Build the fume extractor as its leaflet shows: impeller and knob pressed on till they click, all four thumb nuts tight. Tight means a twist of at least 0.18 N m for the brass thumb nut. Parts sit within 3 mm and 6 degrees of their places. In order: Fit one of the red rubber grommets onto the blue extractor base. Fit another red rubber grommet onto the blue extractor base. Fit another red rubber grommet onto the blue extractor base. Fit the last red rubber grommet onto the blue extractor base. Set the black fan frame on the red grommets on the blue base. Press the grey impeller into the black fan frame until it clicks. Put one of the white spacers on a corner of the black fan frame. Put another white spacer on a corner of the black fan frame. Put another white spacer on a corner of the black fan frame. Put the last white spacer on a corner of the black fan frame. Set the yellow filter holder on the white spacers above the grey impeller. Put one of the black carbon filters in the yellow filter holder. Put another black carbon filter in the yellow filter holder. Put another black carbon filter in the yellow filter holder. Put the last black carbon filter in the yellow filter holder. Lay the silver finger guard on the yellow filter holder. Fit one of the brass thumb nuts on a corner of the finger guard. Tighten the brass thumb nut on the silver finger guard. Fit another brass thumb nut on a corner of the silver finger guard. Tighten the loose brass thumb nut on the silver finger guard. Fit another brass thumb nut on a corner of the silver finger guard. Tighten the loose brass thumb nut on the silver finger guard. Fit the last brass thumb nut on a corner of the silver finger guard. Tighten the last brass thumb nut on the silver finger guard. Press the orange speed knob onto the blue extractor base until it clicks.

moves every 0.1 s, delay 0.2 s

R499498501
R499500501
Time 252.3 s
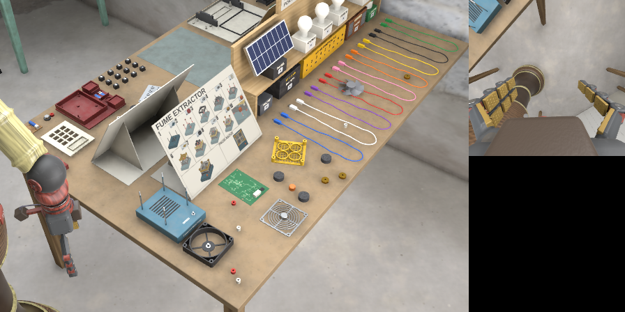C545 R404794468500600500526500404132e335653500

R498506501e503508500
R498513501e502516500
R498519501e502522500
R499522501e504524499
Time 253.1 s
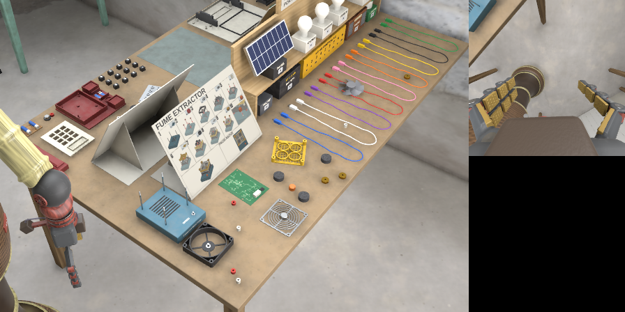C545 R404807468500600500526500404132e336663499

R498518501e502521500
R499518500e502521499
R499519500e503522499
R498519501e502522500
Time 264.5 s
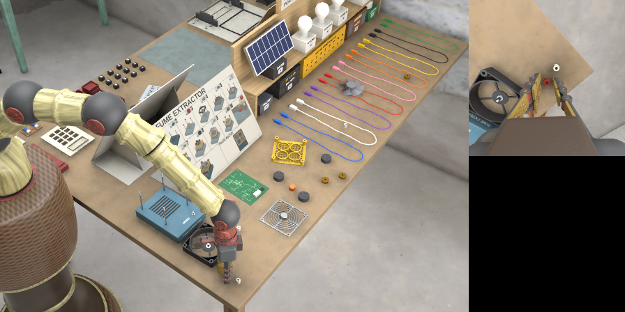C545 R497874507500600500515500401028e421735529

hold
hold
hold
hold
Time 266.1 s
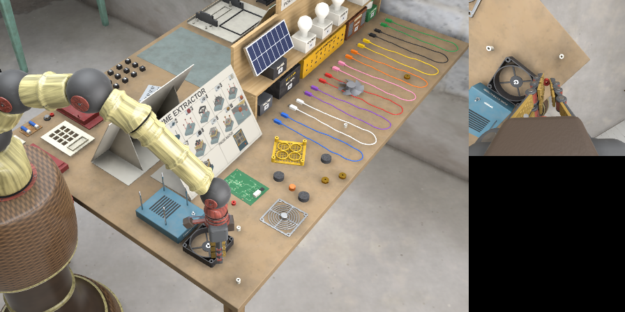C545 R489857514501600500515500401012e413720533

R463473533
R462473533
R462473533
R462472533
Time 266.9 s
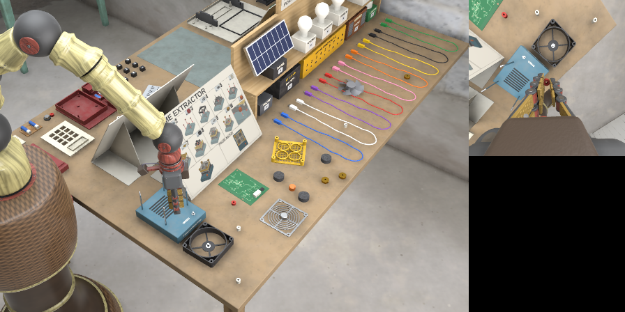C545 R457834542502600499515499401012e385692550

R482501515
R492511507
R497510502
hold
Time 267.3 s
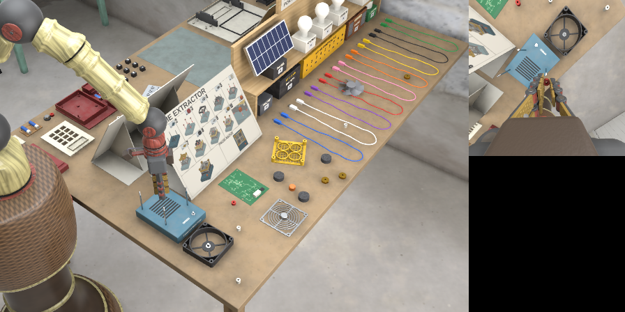C545 R447831551501600500515500401012e375686554

hold
hold
hold
hold
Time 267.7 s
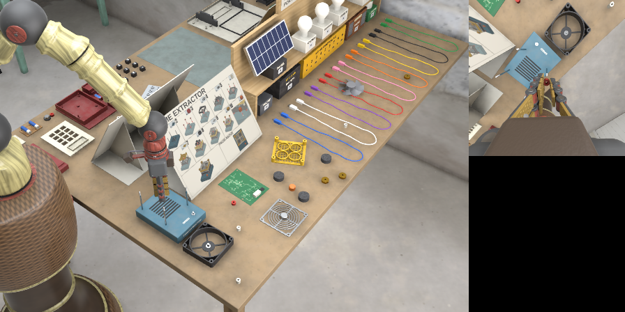C545 R448834551500600500515500401012e376687554

hold
R499506500
R499514500
R499518500
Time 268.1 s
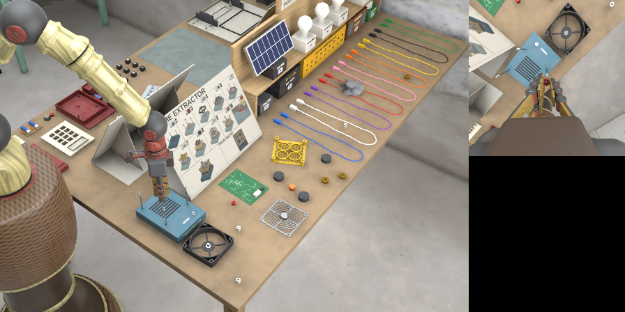C545 R447834551500600500515500401012e377687554

R499516500500500500500
R498513501
R499509501
R499506500
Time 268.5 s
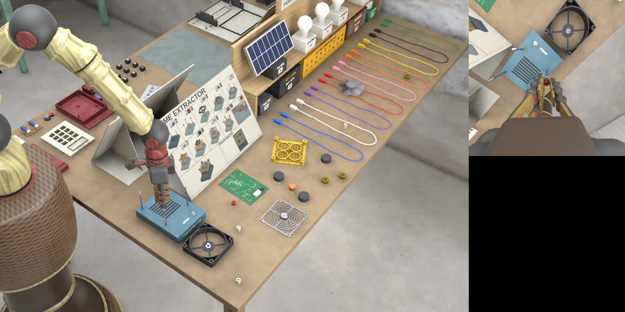C545 R448841551500600500515500401012e382691554

R498505500
hold
hold
hold
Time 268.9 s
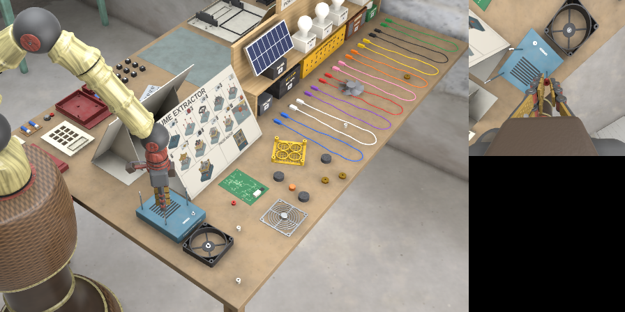C545 R448845551500600500515500401012e384692554

hold
hold
R499509500
R499520500
R499529501
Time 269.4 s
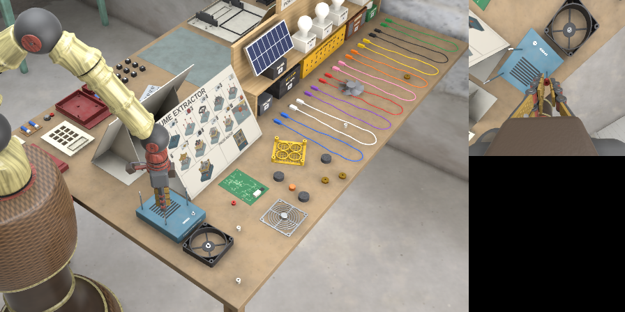C545 R448845551500600500515500401012e384693554

R499530501
R498529501
R498525500
R499517500
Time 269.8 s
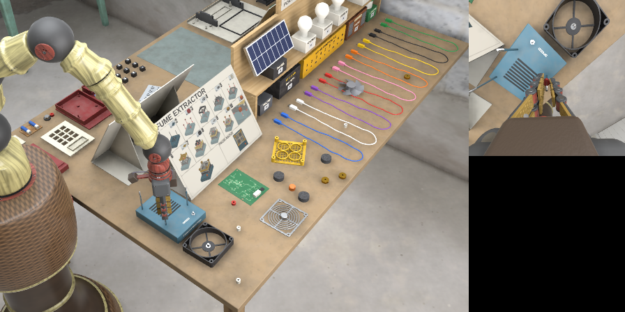C545 R448857551499600500515500401012e392699553

R499510500
hold
R498500500
hold
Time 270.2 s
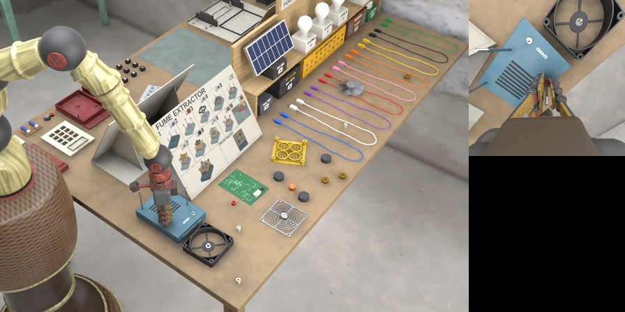C545 R448865551499600500515500401012e397705553

hold
R499498500500500500512
hold
hold
hold
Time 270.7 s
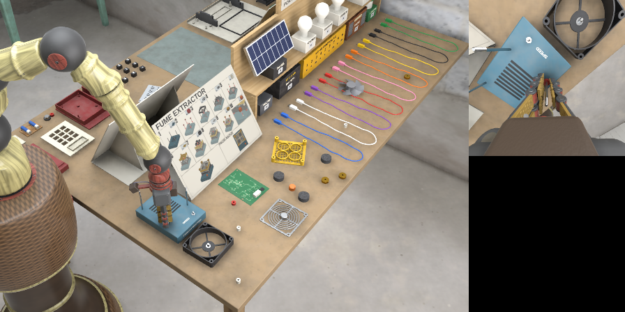C545 R448866551500600500515500401012e397705553

hold
hold
hold
hold
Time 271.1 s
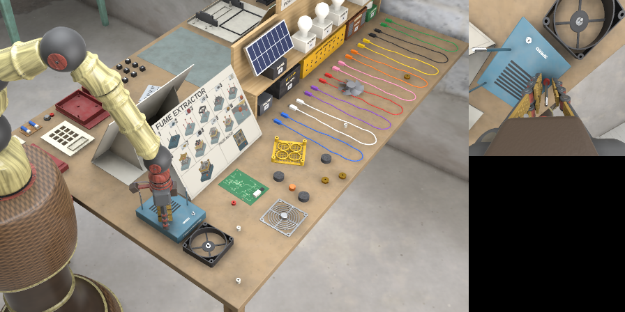C545 R448866551500600500515500401024e397705553

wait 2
R499489501
R499477501
R499463500
R498455500
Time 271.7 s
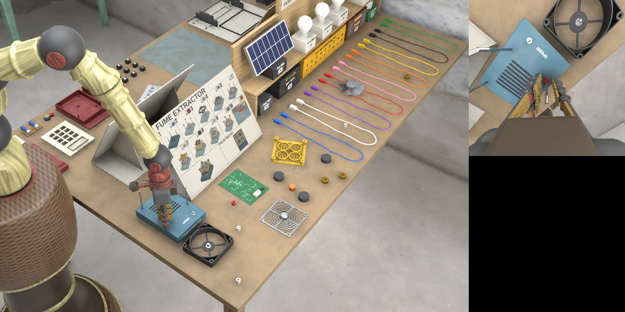C545 R448863551500600500515500401024e396704553

R501449501
R504451503500499501504
R514463508500494501500
R524478513500489501500
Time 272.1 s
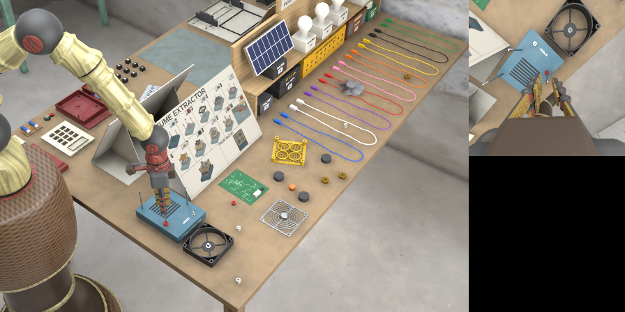C545 R448844551501600500515500401024e385693554

R535492519500485501500
R542500523500482500500
R544504525500481500500
R543504525500481499500
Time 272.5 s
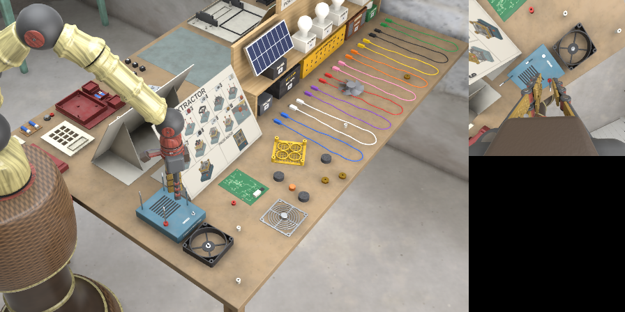C545 R460836558499600500533500406024e385692557

R542507524500482499500
R541512524501482499500
R541519524501482499500
R541523523501483498500
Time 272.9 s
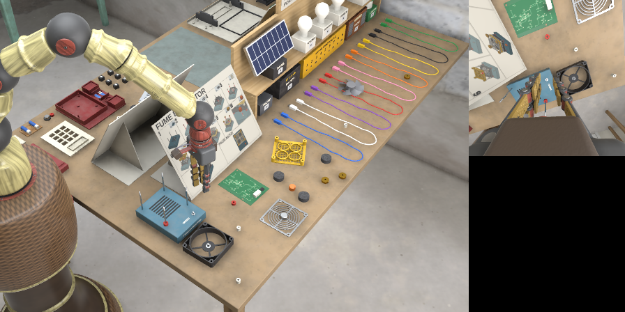C545 R480840569499600499558500418028e399701562

R538525522500484498500
R533524519500485499500
R521522512501490499500
R510519506501495498500
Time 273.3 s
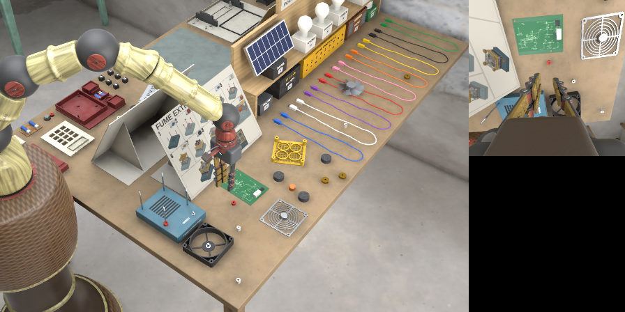C545 R495849577499600499574501433028e413715567

R502510501
hold
hold
hold
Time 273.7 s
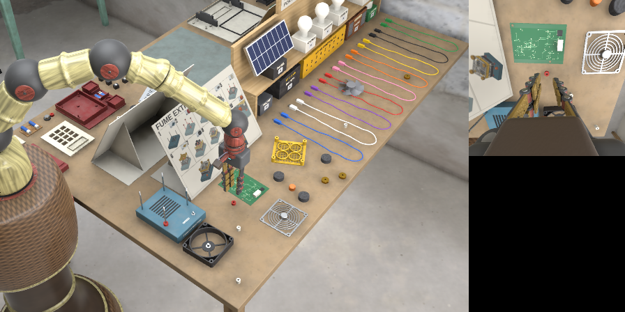C545 R502858581499600500581500441028e419724569

R499506501
R499515501
R498524501
R498527500
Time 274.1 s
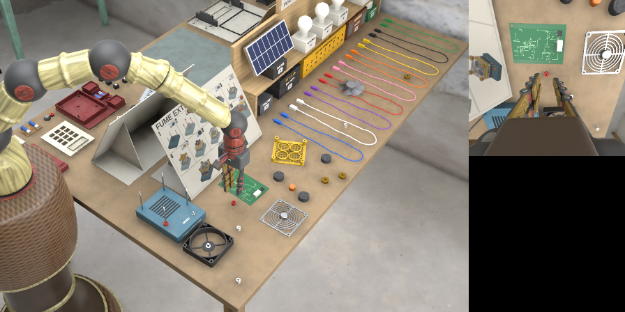C545 R502859581500600500581500441028e419725569

R497526500
R498520500
R498513500
R498507500
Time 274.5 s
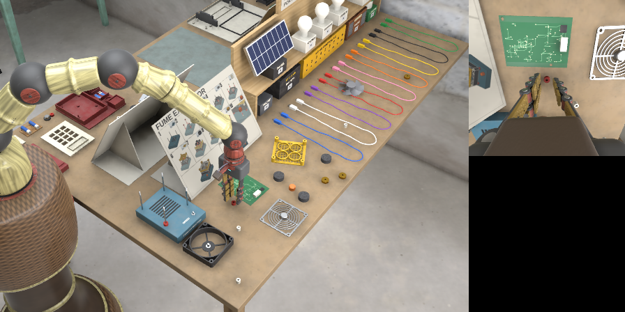C545 R502870581499600500581500441028e423732570

R499502500
R499499500
hold
hold
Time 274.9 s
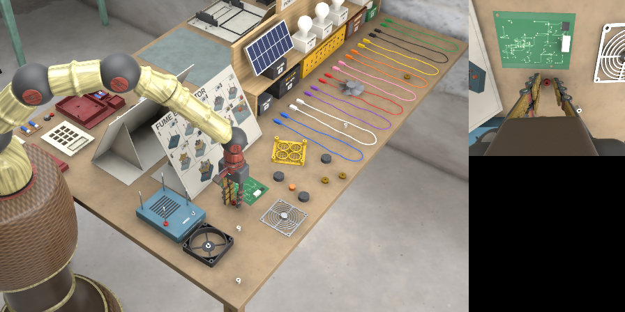C545 R502875581500600500581500441028e424735570

hold
R499498500500500500472
hold
hold
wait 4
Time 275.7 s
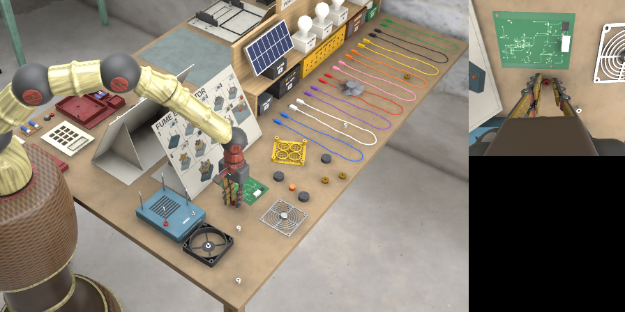C545 R502875581500600500581500441020e424735570

hold
hold
hold
hold
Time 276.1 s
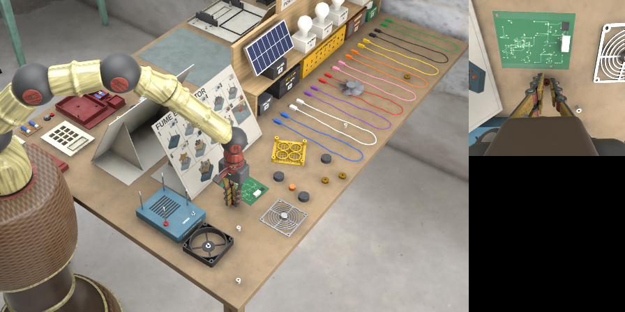C545 R502875581500600500581500441013e424735570

hold
R498490500
R496480500
R491469499
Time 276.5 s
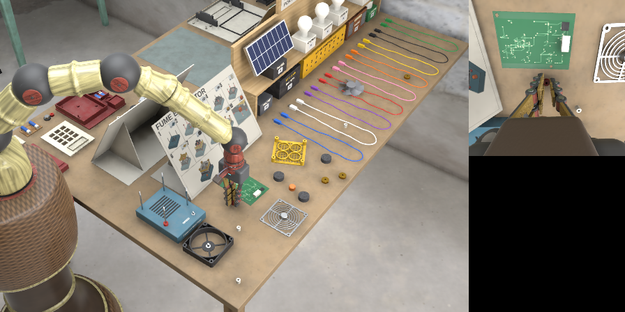C545 R502875581500600500581500441012e424735570

R484464497
R477461494
R471461493
R467461493
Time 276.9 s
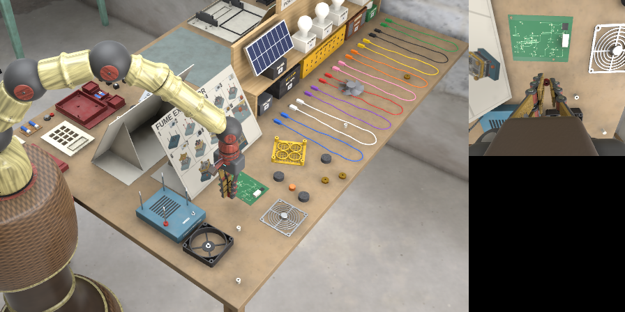C545 R497862580501600500581500441012e419725569

R466462493
R467462493
R466464492
R465466492
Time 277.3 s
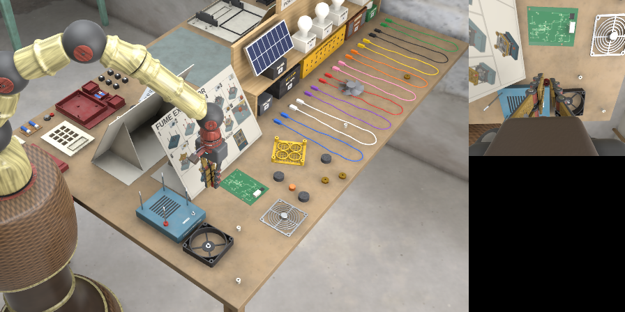C545 R485848577501600500581499441012e406709567

R465469492
R468478493
R474489494
R484502497
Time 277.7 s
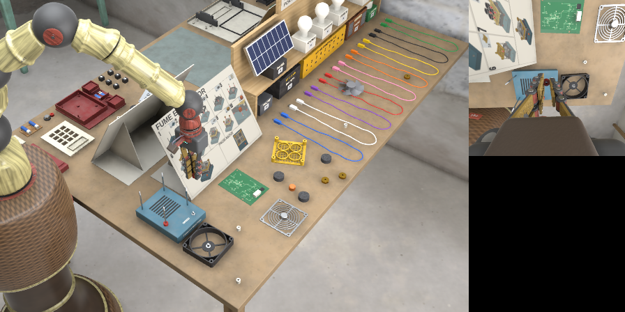C545 R469832573501600500581499441012e391695564

R493509499
R497508500
hold
hold
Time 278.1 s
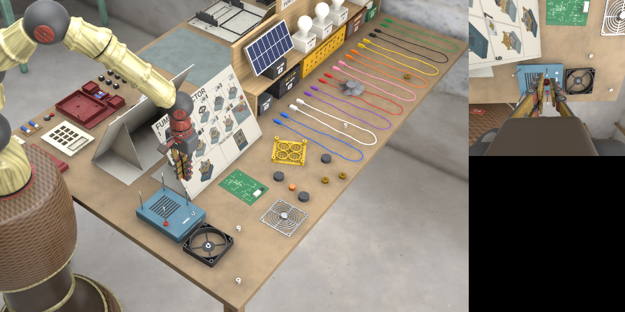C545 R464834572500600500581500441012e387693563

hold
hold
hold
R500506500
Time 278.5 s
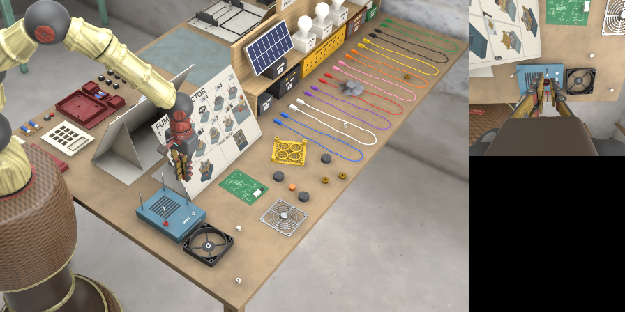C545 R463834572500600500581500441012e387693563

R499513500
R499517500
R499516500
R498513500
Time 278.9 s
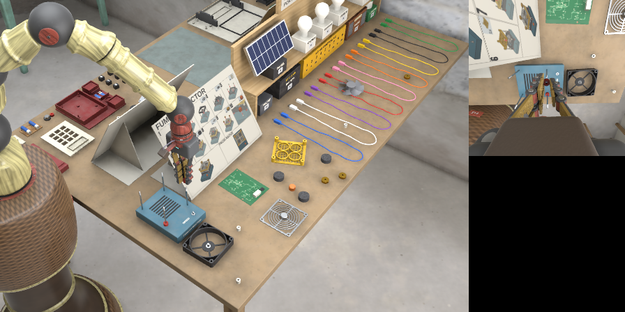C545 R464838572499600500581500441012e389694563

R498509500
R498506500
R498505500
R499502500
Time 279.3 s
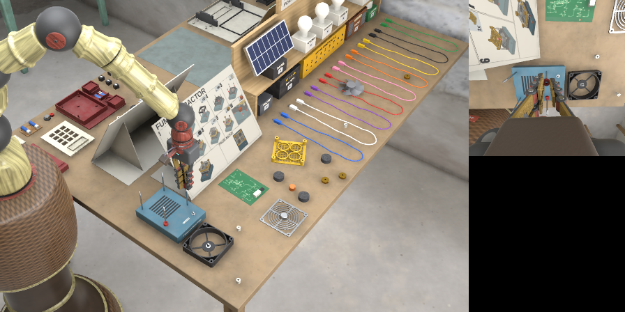C545 R464844572500600500581500441012e393698564

hold
hold
hold
R499509500
R499520500
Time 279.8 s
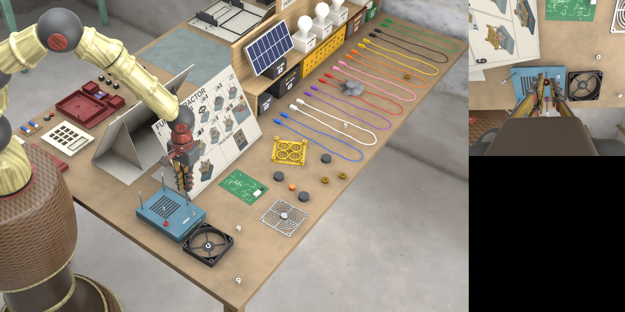C545 R464845572500600500581500441012e394699564

R499528500
R499530501
R499529500
R499524500
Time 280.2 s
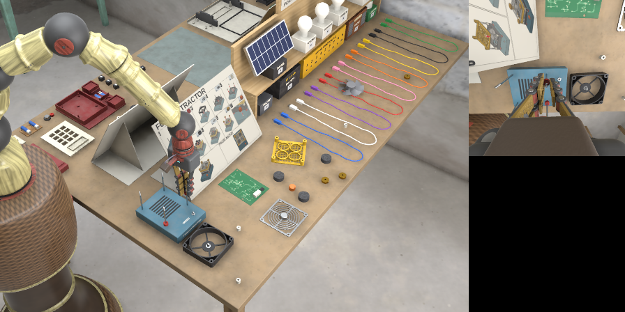C545 R464853572500600500581500441012e398703564

R499516500
R498510500
R499504500
hold
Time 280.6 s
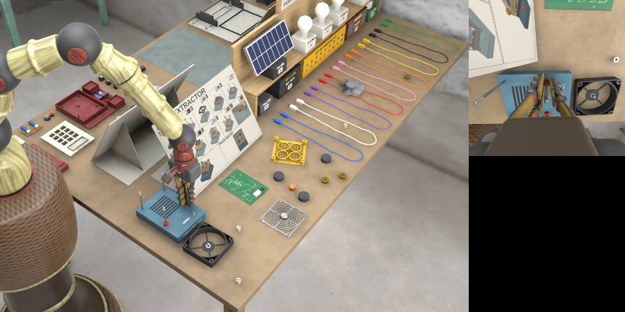C545 R464865572500600500581500441012e403710565

hold
R498498500500500499512
hold
hold
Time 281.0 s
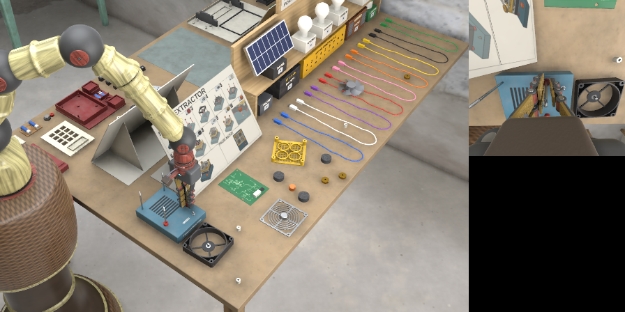C545 R464866572500600500581500441012e404711565

hold
hold
hold
hold
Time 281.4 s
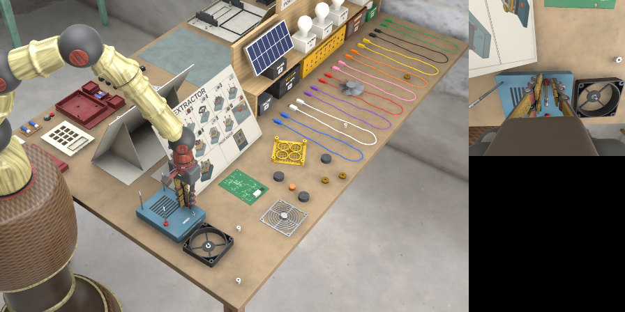C545 R464866571500600500581500441024e404711565

hold
R499488500
R499477500
R499463500
R498455501
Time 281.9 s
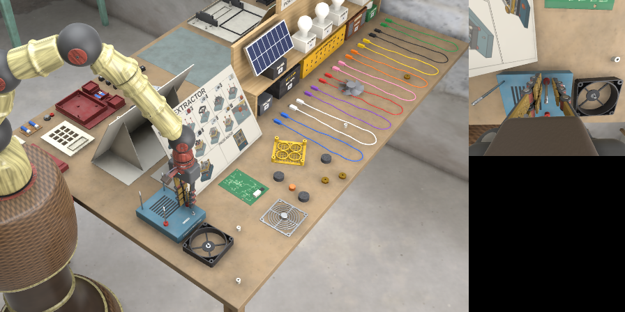C545 R464863572500600500581500441024e403710565

R498448501
R497446503500500501504
R489448509500501501500
R481452517500502501500
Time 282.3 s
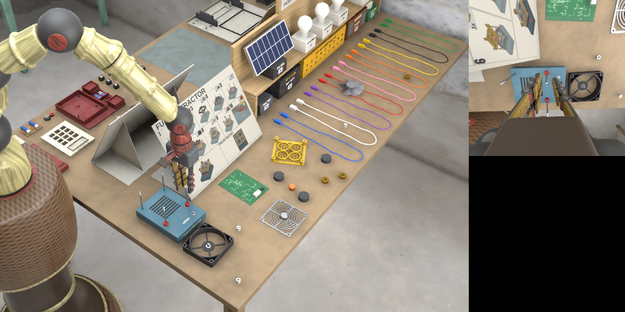C545 R463844572501600500581499441024e393699564

R474456522499502501500
R471458526500502501500
R470460527500503501500
R469462526500503501500
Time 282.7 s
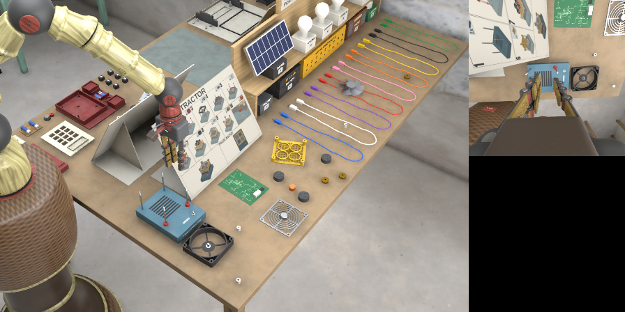C545 R455824579501600500579499439028e378687565

R468464528500503501500
R466468530
R463475532501503501500
R460481534501504501500
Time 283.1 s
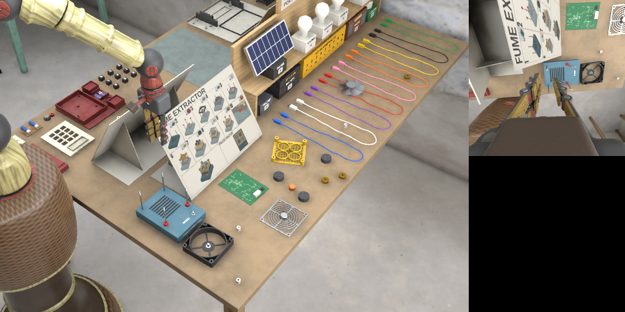C545 R442808591501600499577499436028e361679567

R459489535501504501500
R458495536500503501500
R458498536500503501500
R459499536501503501500
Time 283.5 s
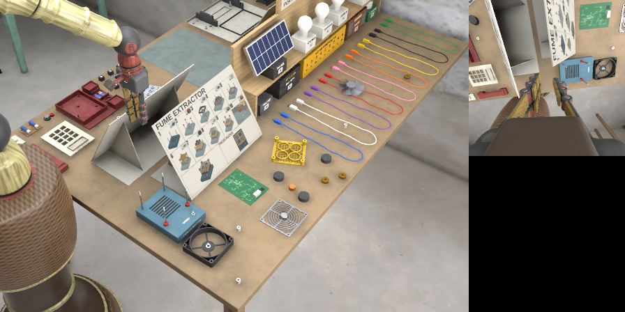C545 R425802606501600499573499432028e347675567

R458502536502504502500
R458504536501504501500
R459509535501503501500
R460513534501503501500
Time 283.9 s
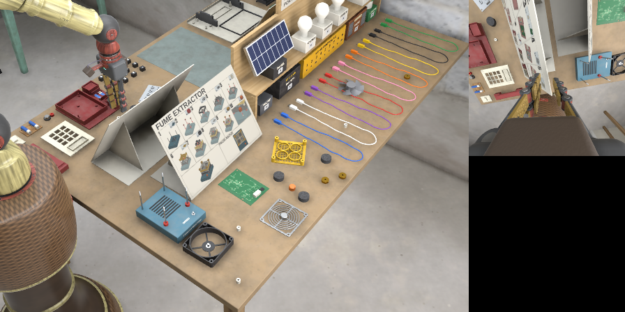C545 R407802622501600499569499428028e340674567

R461517533501503501500
R462521532502503501500
R462523532502503502500
R462523532501503502500
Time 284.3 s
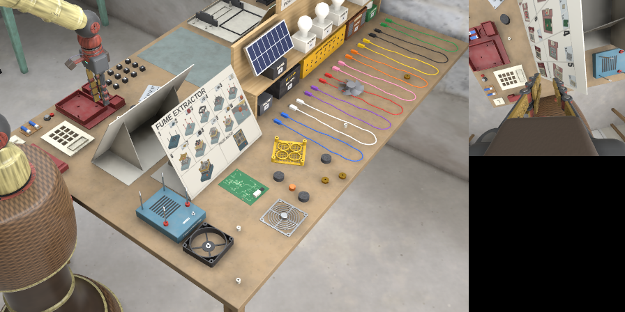C545 R390809637501600498566498425028e339674571

R462523532501503501500
R462524531502503501500
R462524531502503501500
R462524531501503501500
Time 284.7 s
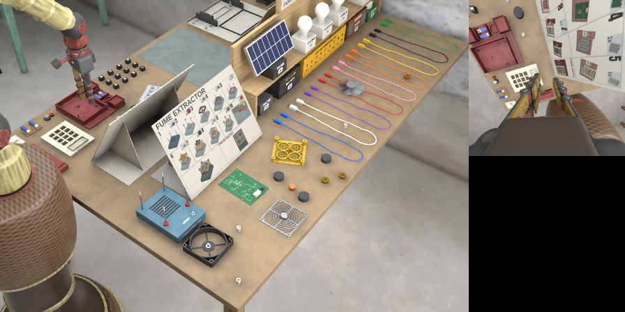C545 R374819651501600499563498422028e340677581

R463523532501504501500
R463524531
R462524531502503501500
R462523531502503501500
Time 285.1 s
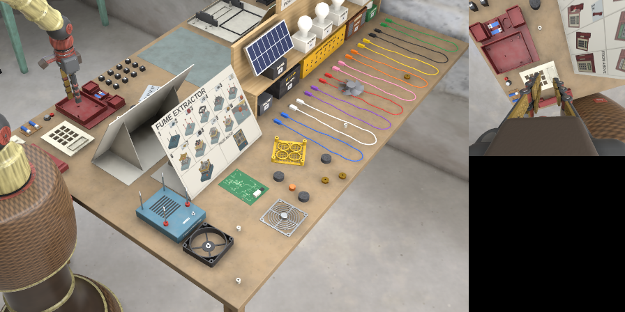C545 R358830665501600499559498419028e339683595

R462523531501503501500
R462524532501503501500
R463524532501503501500
R463523531501503500500
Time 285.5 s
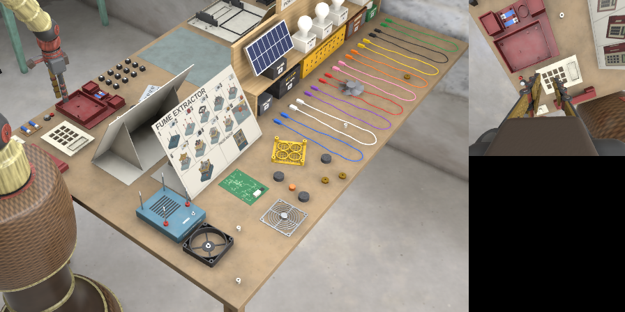C545 R341840678500600499555499417028e335690610

R464522530502503500500
R467522526502503501500
R478521517
R489519509501501501500
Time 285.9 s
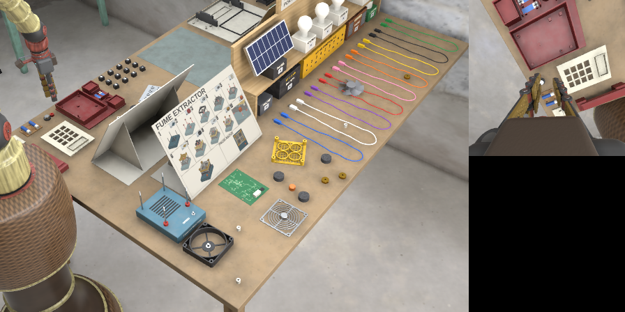C545 R328849691501600499552498414028e328699624

R496511503
hold
hold
hold
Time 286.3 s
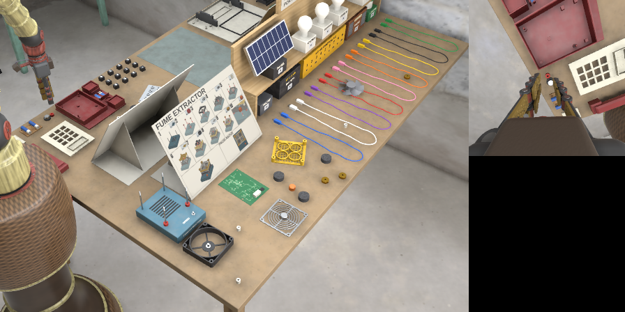C545 R321857696500600499550499413028e325706631

hold
hold
R500499498
R500499497
hold
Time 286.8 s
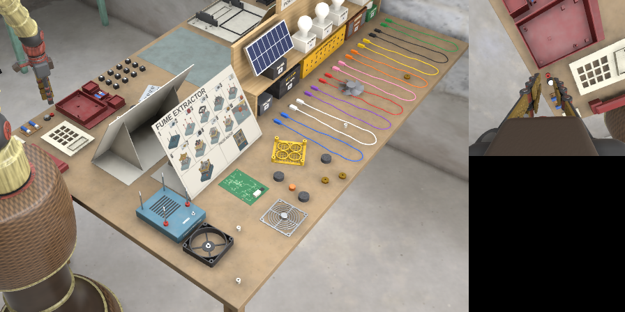C545 R321857696500600500550500413028e325706631

hold
hold
R499505498500499500505
R498514497500498500500
R498523496500497500500
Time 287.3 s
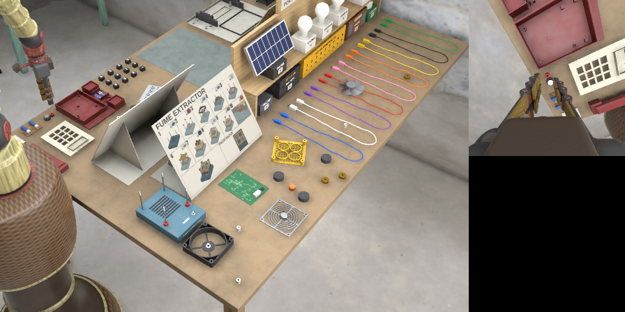C545 R321858696500600500550500413028e325706630

R498527496501496500500
R498525496
R499520498
R500513499
